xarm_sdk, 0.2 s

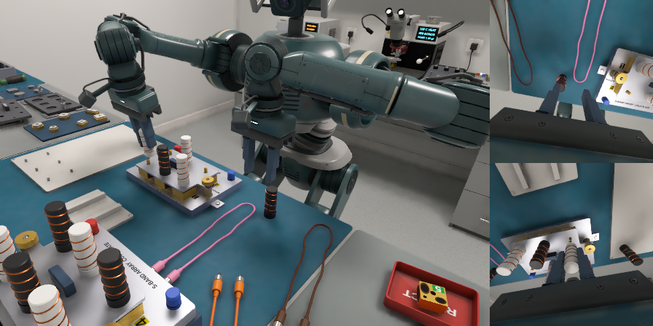R 444 -98 102, -18 0 -98, 0 -100 0, 22. L 378 172 103, 1 -1 -100, 1 -100 1, 42. Base. Camera 823 506 430, -67 -56 -49, -65 76 3
right.set_servo_cartesian([444.4, -97.6, 102.5, 179.9, 10.5, 0.2])
right.set_gripper_position(167)
left.set_servo_cartesian([377.9, 172.1, 102.9, 179.7, -0.3, 0.4])
left.set_gripper_position(322)
base.move(0.0, 0.0, 0.0)

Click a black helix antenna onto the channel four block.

right.set_servo_cartesian([444.1, -98.2, 102.5, 179.9, 10.5, 0.3])
right.set_gripper_position(2)
left.set_servo_cartesian([367.3, 192.9, 92.2, 179.8, -0.2, 0.4])
